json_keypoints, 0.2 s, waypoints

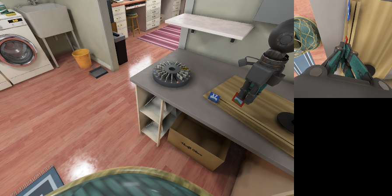R 656 -74 887, 0 -1 -100, 86 -51 1, 2. Camera 138 45 1247, 58 40 -71, 56 -83 -1
{"arm": {"points": [656.2, -72.6, 1006.6, 646.2, -68.6, 886.5, 665.6, -80.1, 886.7]}}

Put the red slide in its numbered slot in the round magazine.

{"arm": {"points": [666.6, -17.1, 1006.3, 658.4, -12.2, 886.3, 675.1, -23.2, 886.4]}}
